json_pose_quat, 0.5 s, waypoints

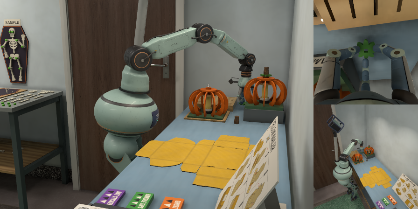R 543 357 831, 0 1 -100, 72 70 1, 36, tips 0 -24 145, 25 14 145, -23 12 145. Base. Camera 368 -1723 1307, -17 96 -24, 99 17 -1
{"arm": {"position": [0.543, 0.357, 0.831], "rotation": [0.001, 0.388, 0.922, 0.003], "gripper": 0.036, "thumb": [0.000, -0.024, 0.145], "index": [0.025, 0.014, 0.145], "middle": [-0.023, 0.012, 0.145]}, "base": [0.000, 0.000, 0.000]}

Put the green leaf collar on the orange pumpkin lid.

{"arm": {"position": [0.452, 0.290, 0.931], "rotation": [0.001, 0.392, 0.920, 0.003], "gripper": 0.021, "thumb": [0.000, -0.017, 0.143], "index": [0.013, 0.008, 0.140], "middle": [-0.012, 0.006, 0.140]}, "base": [0.000, 0.000, 0.001]}
